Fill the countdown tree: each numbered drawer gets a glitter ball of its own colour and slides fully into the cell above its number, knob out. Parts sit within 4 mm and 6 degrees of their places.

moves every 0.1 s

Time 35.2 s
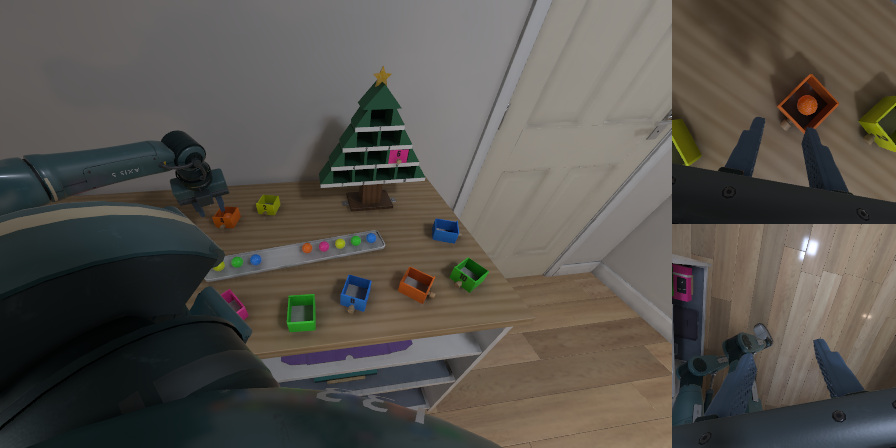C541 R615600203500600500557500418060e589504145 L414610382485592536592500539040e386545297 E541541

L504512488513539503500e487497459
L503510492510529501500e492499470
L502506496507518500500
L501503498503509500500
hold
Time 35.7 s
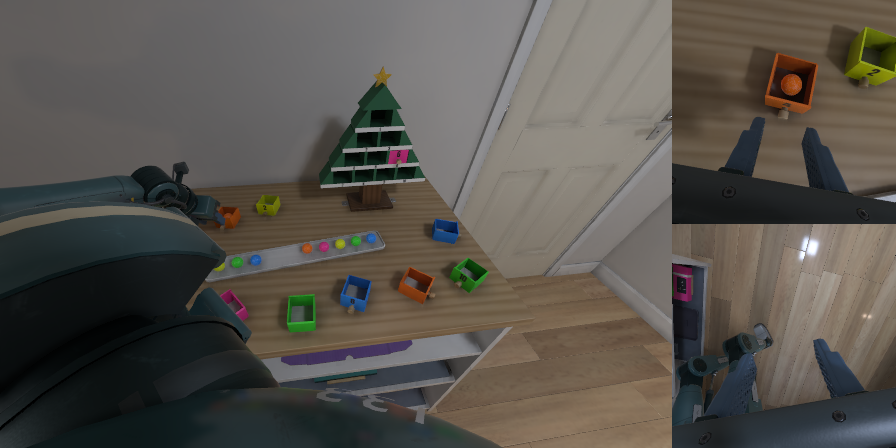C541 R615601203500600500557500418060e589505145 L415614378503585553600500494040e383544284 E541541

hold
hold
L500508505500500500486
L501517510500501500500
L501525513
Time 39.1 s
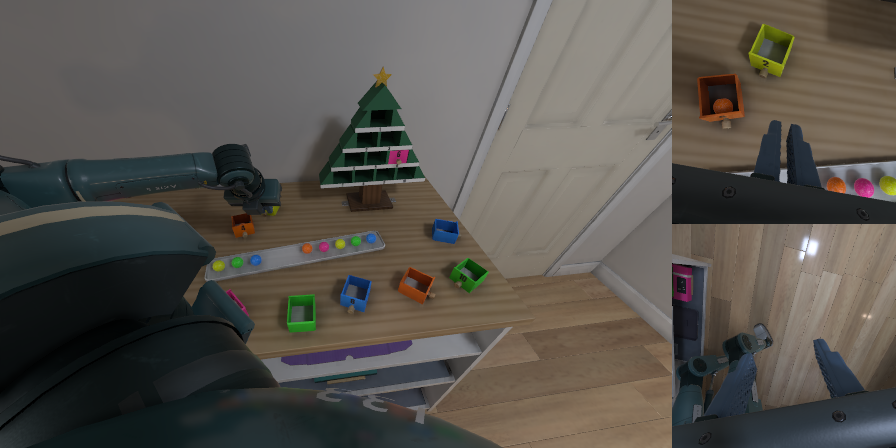C541 R615601203500600500557500418060e589505145 L456602377499585553600500502008e391547307 E541541

L535487498
hold
hold
L495501501498494500528
L491503502496485499500
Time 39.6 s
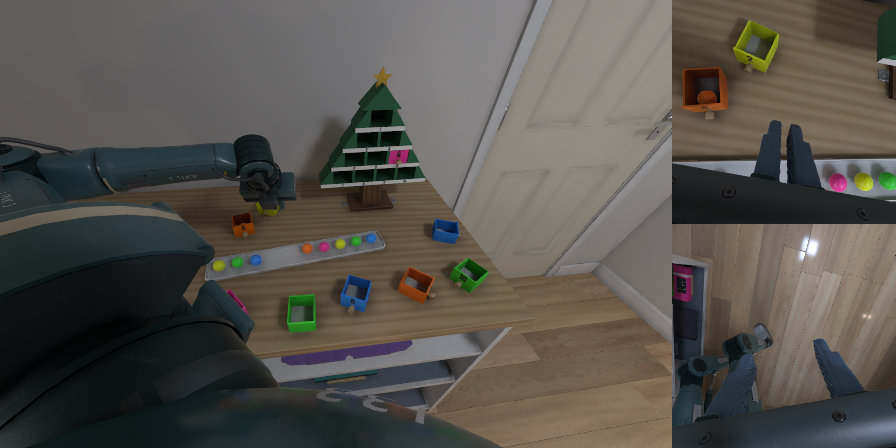C541 R615601203500600500557500418060e589505145 L461600377495586551600500509012e396546315 E541541

L482507505492473498500
L474510506489463496500
L471511506488456494500
L471511506489452493500
L472511507490451491500
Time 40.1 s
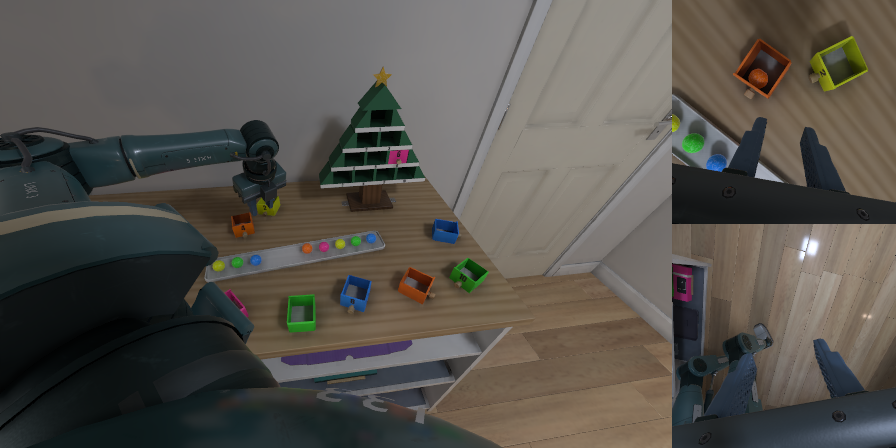C541 R615601203500600500557500418060e589505145 L447605380477595521567500574036e400545321 E541541

L472511507491451488500
L474511508494452487500
L475510509497452487500
L478509509499455487500
L480508509501461488500
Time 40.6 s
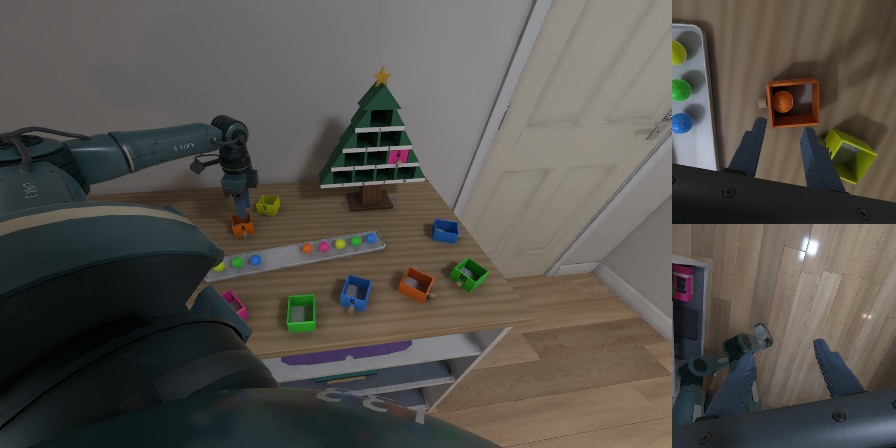C541 R615601203500600500557500418060e589505145 L434611384494600499486500599036e400545321 E541541

L485506507502472492500
L491504504501483496500
L496502502501492498500
hold
L500500500500500500500
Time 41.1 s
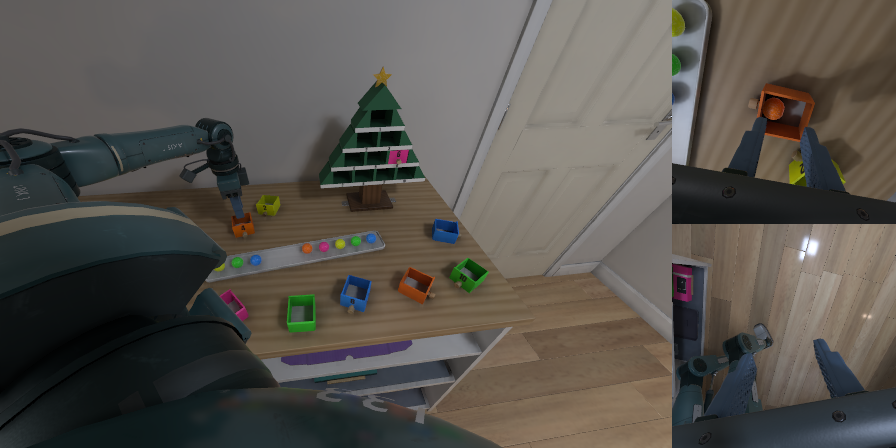C541 R615601203500600500557500418060e589505145 L431612386500600500464500593036e398545319 E541541

hold
L500500501500500500509
L498504503
L496509505
L496513505
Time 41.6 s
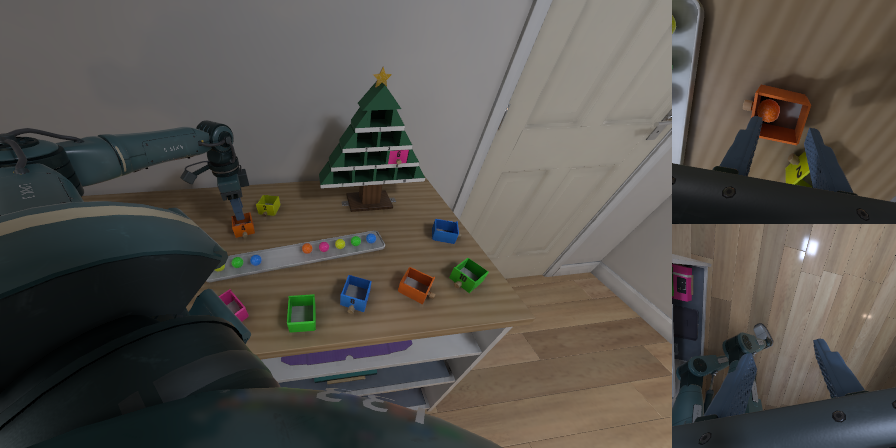C541 R615601203500600500557500418060e589505145 L430615387500600500464500593045e399545319 E541541

L497514504
L498512502
L500509501
L500506500
hold
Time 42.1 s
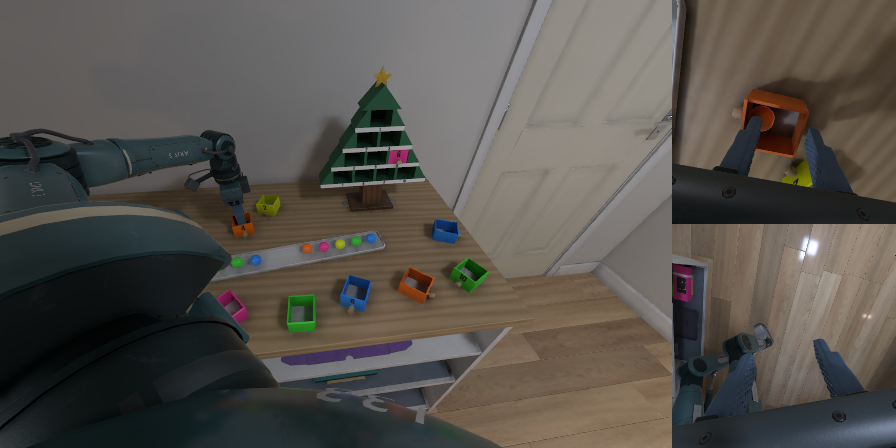C541 R615601203500600500557500418060e589505145 L429620388500600500464500593045e400546321 E541541

hold
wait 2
L500501500
L500502500
L500503500
L500503501
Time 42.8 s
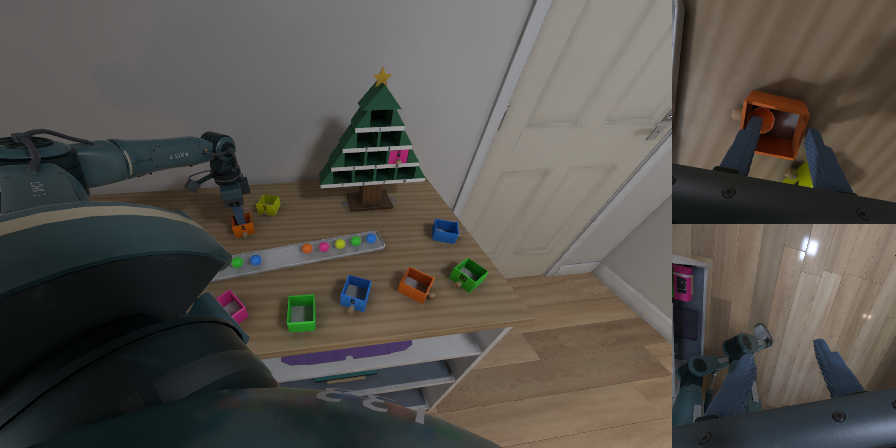C541 R615601203500600500557500418060e589505145 L429621388500600500464500593045e400546321 E541541

L500503500
L500500500
hold
hold
hold
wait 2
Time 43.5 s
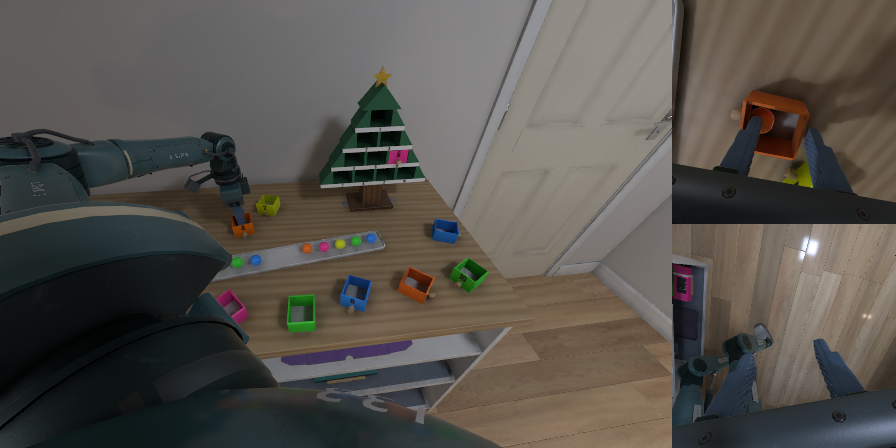C541 R615601203500600500557500418060e589505145 L429621388500600500464500593045e400546321 E541541

L500501500500501500496
hold
L500502500500500500497
hold
L500502501500500500497
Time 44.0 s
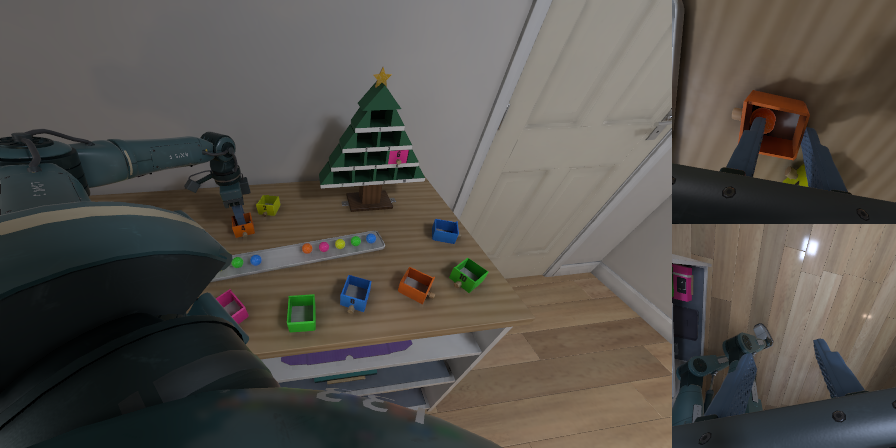C541 R615601203500600500557500418060e589505145 L429621388500600500464500593038e400546321 E541541

hold
L500502500500500500497
hold
L500501500500500500496
hold
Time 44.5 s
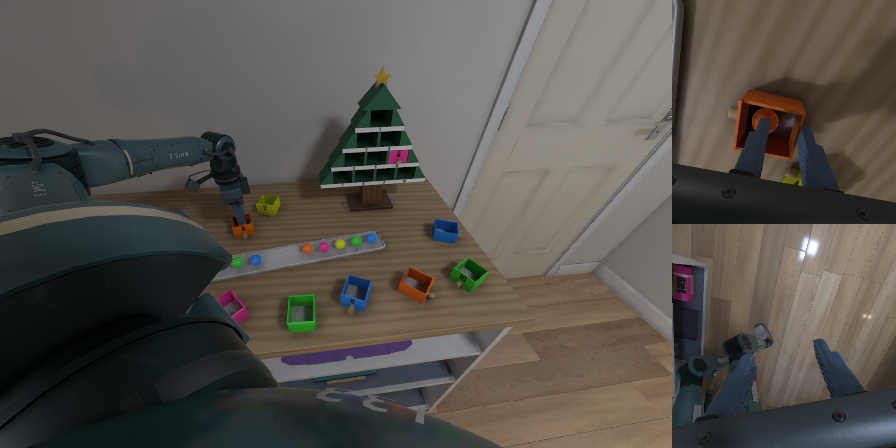C541 R615601203500600500557500418060e589505145 L429621388500600500464500593028e400546321 E541541

L500502500500500500497
hold
L500502500500500500497
hold
L500503500500500500497
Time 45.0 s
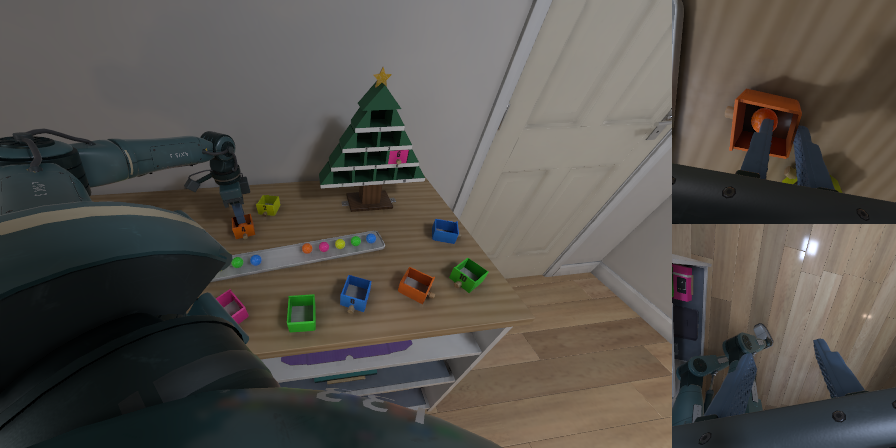C541 R615601203500600500557500418060e589505145 L429620388500600499464501593023e400546321 E541541

hold
L500502500501500500497
hold
hold
hold
hold
